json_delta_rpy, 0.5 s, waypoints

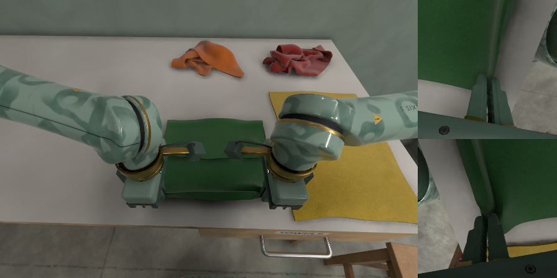R 339 -122 836, -4 1 -100, 100 -2 -4, 4. L 342 102 835, -3 0 -100, -100 3 3, 4. Base. Head 0 54. Camera 201 -1 1226, 58 0 -81, 0 -100 0

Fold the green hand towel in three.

{"right": {"position": {"x": 42.3, "y": -3.2, "z": 57.0}, "rotation": {"roll": -0.3, "pitch": 8.7, "yaw": 0.1}, "grip": 0.00}, "left": {"position": {"x": 41.1, "y": -2.7, "z": 58.4}, "rotation": {"roll": 0.2, "pitch": 8.6, "yaw": 0.0}, "grip": 0.02}, "base": {"forward": 0.0, "left": -0.1, "turn_left": 0.0}, "head": {"pan": 0.0, "tilt": 0.1}}
